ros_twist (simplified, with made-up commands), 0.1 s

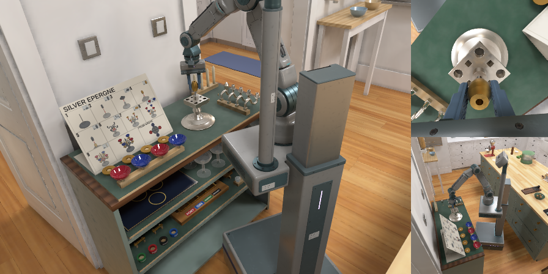R 470 223 206, 1 0 -100, 27 96 0, 31. Base. Camera -857 610 839, 79 -25 -55, -34 -94 -7

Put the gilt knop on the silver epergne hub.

twist: {linear: {x: -0.004, y: -0.004, z: -0.024}, angular: {x: 0.00, y: 0.00, z: 0.00}}
gripper: {position: 0.000}
cmd_vel: {linear: {x: 0.000, y: 0.000}, angular: {z: 0.00}}
